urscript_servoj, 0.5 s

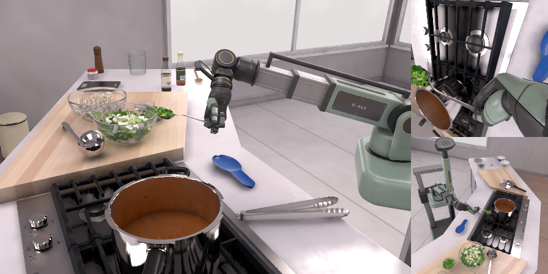R joints -13 104 90 90 52 -96 88, 570 327 246, -32 95 -5, 21 2 -98, 0, tips 16 43 124, 25 53 125, 5 54 125, -10 44 56. Torso joints 628. Camera 320 1250 637, 26 -87 -41, -96 -29 1
servoj([-0.2279, 1.8196, 0.090, 0.090, 0.9002, -1.6765, 1.5391])
rq_move(255)
set_thumb([0.016, 0.043, 0.124])
set_index([0.025, 0.053, 0.125])
set_middle([0.005, 0.054, 0.125])
set_ring([-0.010, 0.044, 0.056])
set_torso([0.628])

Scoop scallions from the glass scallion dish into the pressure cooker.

servoj([-0.3833, 1.8004, 0.115, 0.115, 0.9112, -1.7540, 1.4541])
set_thumb([0.015, 0.068, 0.112])
set_index([0.021, 0.039, 0.118])
set_middle([0.005, 0.043, 0.120])
